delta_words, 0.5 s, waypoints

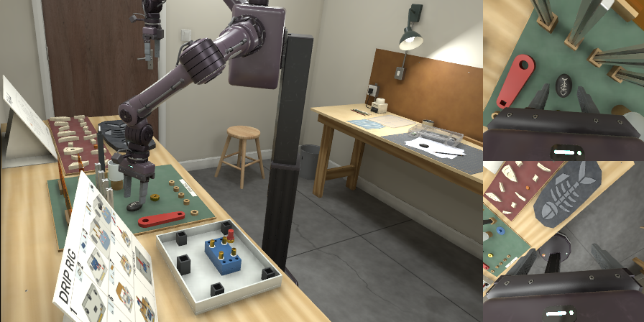R -362 262 1705, 0 100 0, 12 0 99, 110. L -290 601 1075, -7 99 -11, -84 0 54, 55. Base. Camera 655, 3 39 92, 100 -8 0

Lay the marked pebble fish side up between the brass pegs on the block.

R left 1 tipaway 0 L down 30 tipaway 0 B500500500
